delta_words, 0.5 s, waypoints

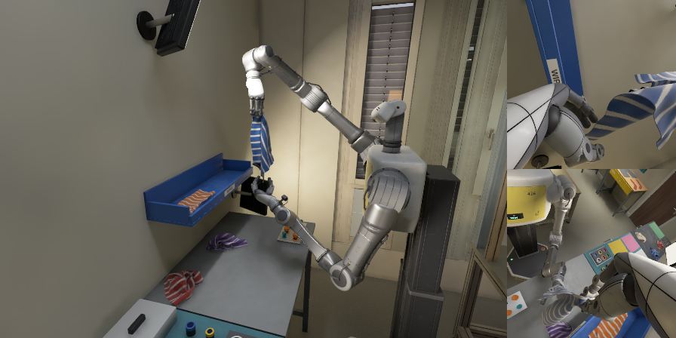R 19 109 1281, -5 94 34, 12 34 -93, 0, tips 17 43 135, 28 53 135, 7 54 136, -11 51 131. L 46 434 1324, 9 -52 85, 99 0 -10, 35, tips 14 -25 134, 24 -76 135, 6 -76 136, -11 -77 132. Base. Camera 831, 0 28 96, 100 1 0

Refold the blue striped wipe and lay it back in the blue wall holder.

R right 0t503525489i494487495m499492496r500501500 L up 3 away 6 tipaway 0 close 1t500498500i500500500m500502500r500501500 B500500500
